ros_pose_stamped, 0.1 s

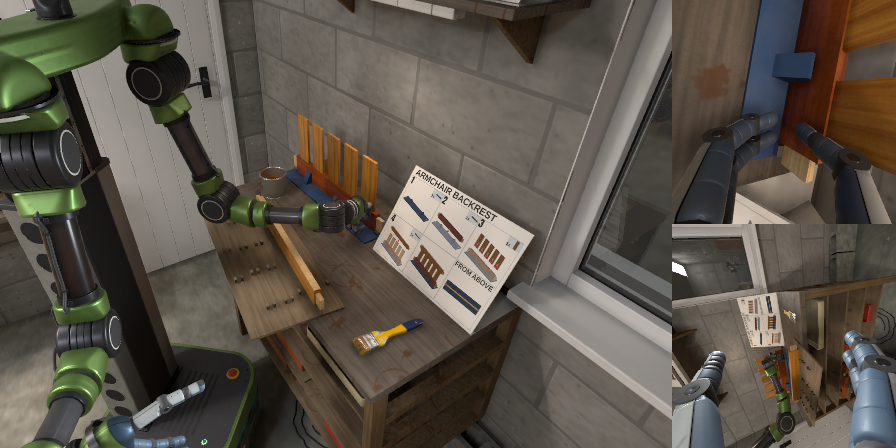R 402 -459 218, 65 67 -35, -29 -21 -93, 126, tips 0 -75 146, 12 74 147, -12 74 147. L 600 379 54, 16 62 -77, 51 62 60, 19, tips 0 21 147, 12 -15 146, -12 -15 147. Base. Camera 712 -810 901, -14 80 -59, 99 17 0
right_pose: {position: {x: 0.4025, y: -0.4594, z: 0.2178}, orientation: {x: -0.753, y: 0.332, z: -0.195, w: 0.534}}
right_gripper: {position: 0.1261}
right_thumb: {thumb_x: 0.0000, thumb_y: -0.0749, thumb_z: 0.1456}
right_index: {index_x: 0.0115, index_y: 0.0737, index_z: 0.1467}
right_middle: {middle_x: -0.0115, middle_y: 0.0737, middle_z: 0.1467}
left_pose: {position: {x: 0.6003, y: 0.3792, z: 0.0538}, orientation: {x: -0.277, y: -0.899, z: -0.338, w: 0.014}}
left_gripper: {position: 0.0187}
left_thumb: {thumb_x: 0.0000, thumb_y: 0.0209, thumb_z: 0.1470}
left_index: {index_x: 0.0115, index_y: -0.0152, index_z: 0.1465}
left_middle: {middle_x: -0.0115, middle_y: -0.0147, middle_z: 0.1469}
base: {forward: 0.0000, left: 0.0000, turn_left: 0.000}

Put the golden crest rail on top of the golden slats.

right_pose: {position: {x: 0.4026, y: -0.4593, z: 0.2178}, orientation: {x: -0.753, y: 0.332, z: -0.195, w: 0.534}}
right_thumb: {thumb_x: 0.0000, thumb_y: -0.0748, thumb_z: 0.1456}
right_index: {index_x: 0.0115, index_y: 0.0736, index_z: 0.1468}
right_middle: {middle_x: -0.0115, middle_y: 0.0736, middle_z: 0.1468}
left_pose: {position: {x: 0.6013, y: 0.3797, z: 0.0556}, orientation: {x: -0.277, y: -0.899, z: -0.338, w: 0.013}}
left_gripper: {position: 0.0217}
left_thumb: {thumb_x: 0.0000, thumb_y: 0.0235, thumb_z: 0.1474}
left_index: {index_x: 0.0115, index_y: -0.0148, index_z: 0.1462}
left_middle: {middle_x: -0.0115, middle_y: -0.0149, middle_z: 0.1469}
base: {forward: -0.0002, left: 0.0000, turn_left: 0.000}
